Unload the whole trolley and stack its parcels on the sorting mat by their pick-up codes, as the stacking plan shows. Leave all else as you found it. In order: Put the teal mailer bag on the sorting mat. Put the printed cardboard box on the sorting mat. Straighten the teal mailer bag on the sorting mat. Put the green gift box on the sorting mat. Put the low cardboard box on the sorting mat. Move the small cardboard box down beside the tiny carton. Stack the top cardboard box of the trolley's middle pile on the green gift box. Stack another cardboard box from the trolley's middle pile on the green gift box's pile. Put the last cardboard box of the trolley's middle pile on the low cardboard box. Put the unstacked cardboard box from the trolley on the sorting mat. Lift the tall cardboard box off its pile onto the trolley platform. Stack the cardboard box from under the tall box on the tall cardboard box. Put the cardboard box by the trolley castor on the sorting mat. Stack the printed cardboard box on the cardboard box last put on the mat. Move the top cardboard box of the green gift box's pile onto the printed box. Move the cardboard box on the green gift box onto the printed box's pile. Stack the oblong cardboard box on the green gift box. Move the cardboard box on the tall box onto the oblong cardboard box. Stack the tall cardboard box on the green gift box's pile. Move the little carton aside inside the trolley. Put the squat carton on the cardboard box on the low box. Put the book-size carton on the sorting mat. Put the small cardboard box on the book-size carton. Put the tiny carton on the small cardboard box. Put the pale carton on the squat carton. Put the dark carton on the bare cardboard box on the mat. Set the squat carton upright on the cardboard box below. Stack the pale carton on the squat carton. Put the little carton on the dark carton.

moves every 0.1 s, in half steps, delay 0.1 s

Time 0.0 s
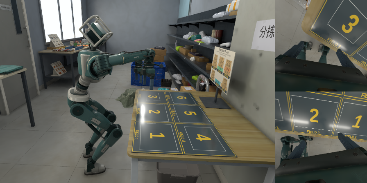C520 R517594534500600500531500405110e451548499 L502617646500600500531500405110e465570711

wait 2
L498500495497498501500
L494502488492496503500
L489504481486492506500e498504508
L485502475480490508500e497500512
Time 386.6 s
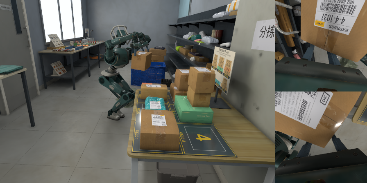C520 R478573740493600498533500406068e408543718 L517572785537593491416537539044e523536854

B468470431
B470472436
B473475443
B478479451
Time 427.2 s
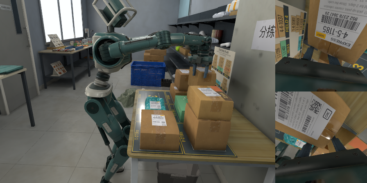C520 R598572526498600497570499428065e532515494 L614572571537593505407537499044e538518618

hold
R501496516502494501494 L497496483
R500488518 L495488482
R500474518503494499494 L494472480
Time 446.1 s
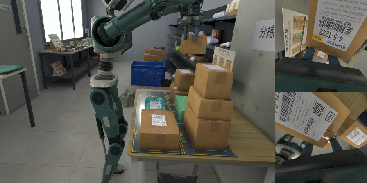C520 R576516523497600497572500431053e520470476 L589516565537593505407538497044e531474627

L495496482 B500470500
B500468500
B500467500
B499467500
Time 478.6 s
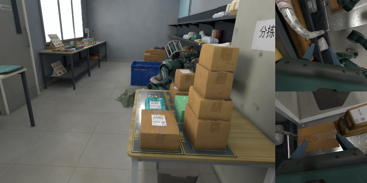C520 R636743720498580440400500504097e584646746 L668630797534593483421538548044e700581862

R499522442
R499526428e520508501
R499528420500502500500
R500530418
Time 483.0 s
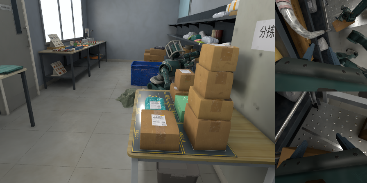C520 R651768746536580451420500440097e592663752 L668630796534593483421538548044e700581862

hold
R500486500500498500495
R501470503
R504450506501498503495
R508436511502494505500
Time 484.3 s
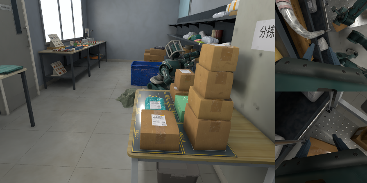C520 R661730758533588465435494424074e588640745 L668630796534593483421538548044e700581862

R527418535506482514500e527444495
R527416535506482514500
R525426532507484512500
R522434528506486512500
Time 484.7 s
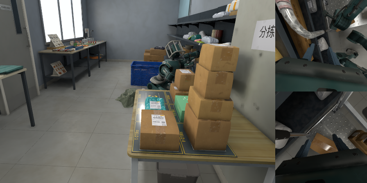C520 R668709766527593475448492415074e594626744 L668630796534593483421538548044e700581862

R516450521503488508500
R512466512502492505500
R506486505
R504496502
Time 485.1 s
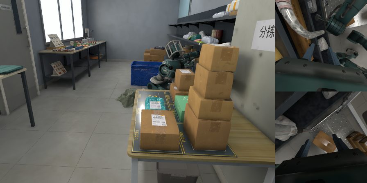C520 R671700770524595479455491411074e597623744 L668630796534593483421538548044e700581862

hold
hold
B498499497
B493497486
B486495471
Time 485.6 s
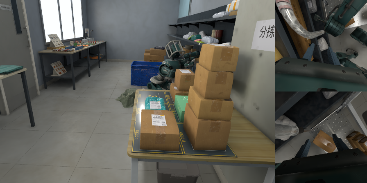C520 R670699770523595479455491411074e594622745 L667630796534593483421538549044e698581861

B478493457
B472492446
B467491436
B465490431
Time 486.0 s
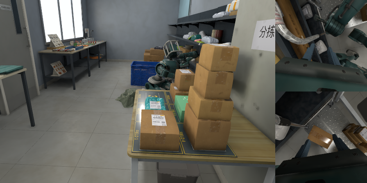C520 R645699768520595476442491419074e563622755 L646630794531593478429538559044e684581853

B465490429
B465490430
B468490436
B472491444
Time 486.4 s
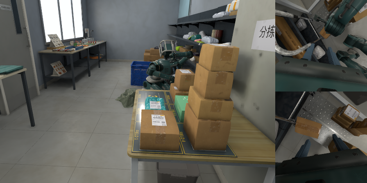C520 R607699771515595472427491433074e525622775 L614630796526593472443538573044e664581846

B477493454
B484495468
B492498483
hold
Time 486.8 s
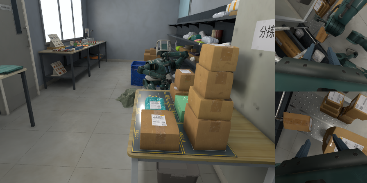C520 R586699776511595470419491442074e508622788 L595630801522592469453538580044e653581844

hold
hold
hold
hold
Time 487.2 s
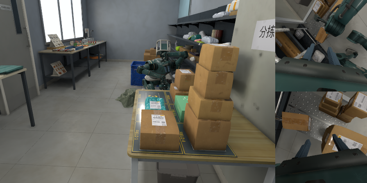C520 R586699776511595470419491442074e509622788 L596630801522593469453538580044e654581844

R504504502 L510512498
R507510503502496501500 L520528496500502500500
R511518505504494502500 L532546493
R514524507505494504500 L545560490500504500500
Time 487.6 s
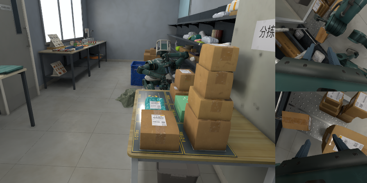C520 R587701777511595472420492440074e510623787 L600635800522593469454538580044e658583843

R517530506505492504500 L554572488500506500500
R519534507506490505500 L560582487500506500500e555534497
R520534510507490503500 L562586486500504500500e555536500
R522532510507492503500 L564586487500504500500e553540501
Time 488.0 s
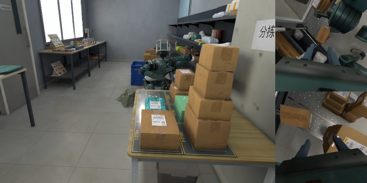C520 R591707779509597476424491436074e515626786 L610650797521593468457538582044e667589842

R520534510506492505500 L563586488500506500500e550542502
R521534508505490504500 L563586488500506500500
R521534508505490503500 L564586487500506500500
R521534508507490503500 L562584487500504500500
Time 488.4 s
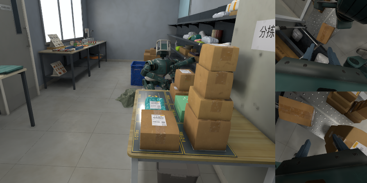C520 R596716781508598482429492430074e523630784 L626671794519593467460538584044e681601843

R520534510506490505500 L563586488501504498500
R520532510506492505500 L564586487499506497500e537542511
R520532510505492503500 L564584487498506499500e533538514
R521534508505490503500e534514499 L563586488500506500500
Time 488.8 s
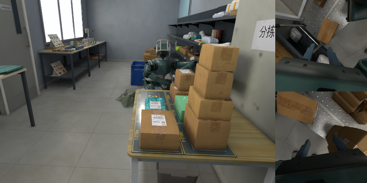C520 R600722782505599486434493425074e529634783 L638688791518592467463538585044e688609844

R521534508506490505500 L563586488500506500500
R521532508506490505500 L564584487500504500500
R520534510507490503500 L564586487500504500500
R521532508505492503500 L563586488500506500500
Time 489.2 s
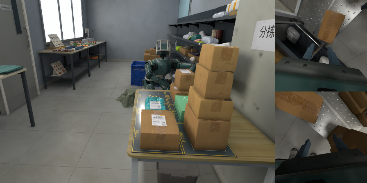C520 R604730785503600492440495420074e536637783 L652707788517593466466537586044e694619847

R521532508505492504500 L563586488500506500500
R520534510506490505500 L563586488500506500500
R520534510507490503500 L563584488498504499500e512560517
R521532508505490503500 L563584488498504499500e509564518
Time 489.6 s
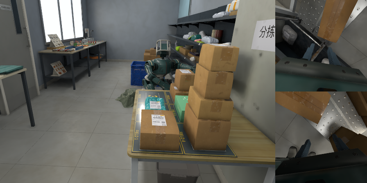C520 R609738787500600497447497415074e545644785 L668728785515593466471537588044e698634851

R517530506505492504500 L558576490500504500500e503552512
R514526507505494504500 L548566492500504500500e496538505
R513518506504494502500 L535548492500504500500e493530501
R508512502 L524534496e497528505
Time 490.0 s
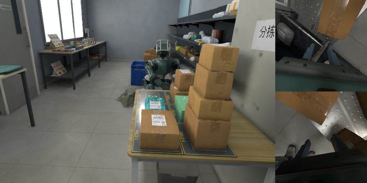C520 R613744788497600501452499412074e550648786 L678743783514593465473537589044e698644853

R504506500 L512516497
R502502501 L504504500498500499500
R500500500500500500500
hold
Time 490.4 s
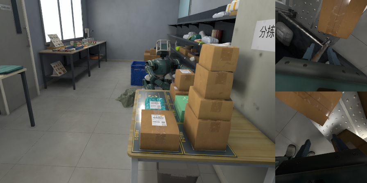C520 R613745788497600501452499412074e551649787 L680745783514592465474538589044e698646853

hold
hold
L501500498
R501498498 L501498498
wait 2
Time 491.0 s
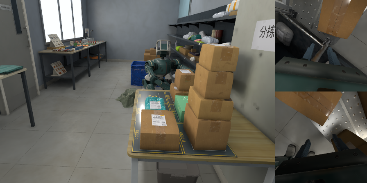C520 R613745788497600501452499412074e551649787 L680744782514592465474538589044e698646853

hold
R503510495 L499512497
R503524488500498500500 L497524492
R502540481 L495540487500498500500
R505550476500498500500 L495552482
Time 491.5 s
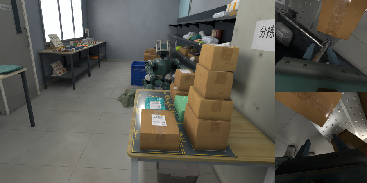C520 R614748786497600501453499412074e552653788 L680748781514592465473538589044e695650852

R505564476500498500500e527540522 L495566482500498500500
R506572478500498500500e531544528 L496572485500498500500
R503572484500498500500e529548532 L497572492
R502562492 L497562496
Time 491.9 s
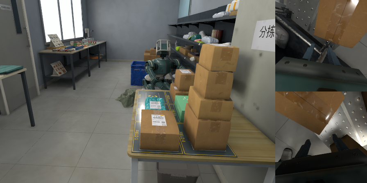C520 R614761782496600501454500411074e557660792 L679761778514593465472538588044e687659849

R502546496 L499546497
R503532499 L498532499
R513514495 L492514498
R521506493 L479506497
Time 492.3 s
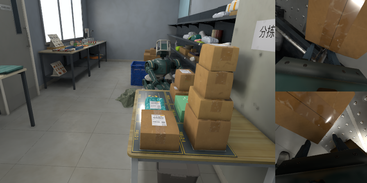C520 R615772781496600501454500411074e563668799 L678772777515593465472538588044e678668849

R526500492 L478500496
R523500493 L475500497
R523500493 L477500498
R524498496 L477500498
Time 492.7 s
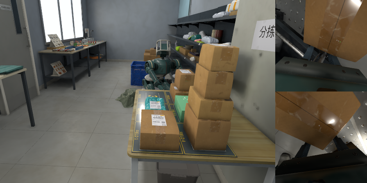C520 R619772779496600501454499411075e567670802 L675772776515592465472538588044e677668848

R521498501 L475500497
R520498505500498496497
R520498505500498496500
hold
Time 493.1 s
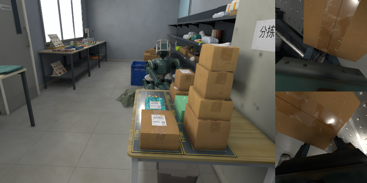C520 R620772778495600501454499411077e569670804 L675772776516592465471538588044e677669848

hold
R517498506
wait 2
R517494506500498496505 L475496497
R517490506 L475492497
R517486506 L476488495
R520480505 L476484495
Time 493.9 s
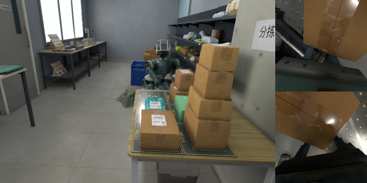C520 R620772778496600501454499411077e568670803 L674772777516592465471538588044e677668848

R518480504 L476484495
R518482504 L476488495
hold
L478496496
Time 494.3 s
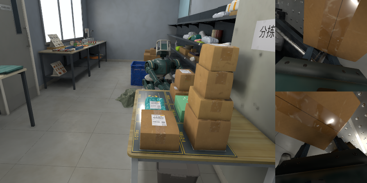C520 R620769778496600501454499411077e567668801 L674769776516592465471538588044e679666848

hold
hold
R517480506 L475484497e503484490
R515466505 L473470496
R512444503501496498500 L470450494499500502500
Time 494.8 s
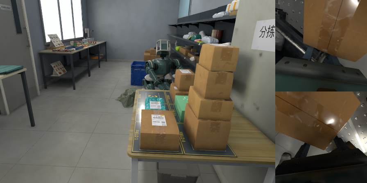C520 R620766778496600501453499412077e565666799 L674766776516592465471538588044e681663847

R509430504501494498500e478448463 L466436497
R505416503e473436458 L464420496498498504500
R503410504502494496500 L462412495
R502406501502492496500 L462408495498498504500
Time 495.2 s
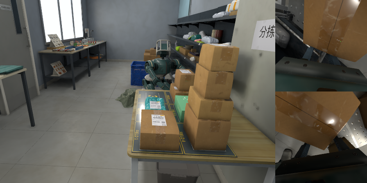C520 R617753777495600501455499411077e560657792 L672753777517592466470538587044e687655847

R501404503 L464408496498496504500e520438494
R498402504499492497500 L464408496
R498404504501492498500e471438482 L464406496499496502500
R499406502501490498500e476442486 L467404495
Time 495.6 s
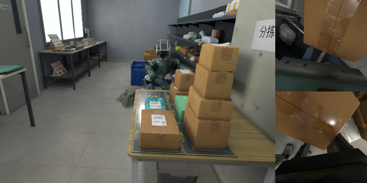C520 R613732776495600501457499410077e549642785 L668732778518593467467538587044e694639847

R498406504e472442489 L468404493498496504500
R498408504500490496505e476444491 L468408498498494504500
R498406504 L469406496499494502500
R496404503501490498500 L469404496499494502500
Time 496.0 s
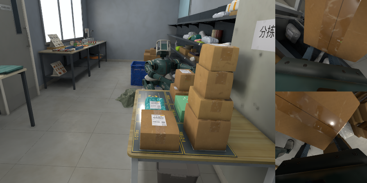C520 R611715775496600501460499408076e544633783 L665716778518593467465538586044e696631848

R498404504501490498505 L469404496498494504500e495444497
R498408504499490497500 L469406496499494502500e494444499
R496406503499490497505 L470404494499494502500
R496404505 L469404496498494504500
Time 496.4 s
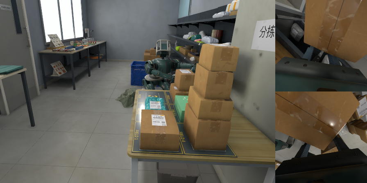C520 R607694774496600501463499407075e536620783 L661694778519593468463537585044e697618850

R496406503499490497505 L470404499498492504500
R496406503499490497500 L470404499499492502500
R496406503499490497500e489452510 L470404497e481448498
R496406503 L470404497499494502500
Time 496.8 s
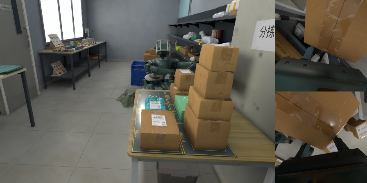C520 R603674773496600501466499406074e531612784 L658675779520593468460537584044e696609851

R496406503499490497505 L470402497499492502500
R496408505 L470406499499492502500
R496406503499490497500 L470404497
R496408503499490497500e500458513 L470404497497494501500e471454500
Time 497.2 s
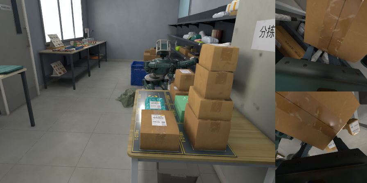C520 R600655771496600501468499405074e528604787 L654655779521593469458537583044e693600852

R496410503501490498505e502458514 L470408499499492502500e470452499
R498412504498490499500e505462513 L470412499499492502500e470458499
R501424503498490499500e506468512 L472424498e471466500
R504444506 L477442498
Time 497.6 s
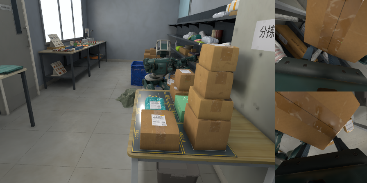C520 R597638770495600501471500404073e528597789 L651638779522593469456537582044e688592853

R505460507 L479458499499494502500
R509480509499494497505 L483478498
L486488498
hold
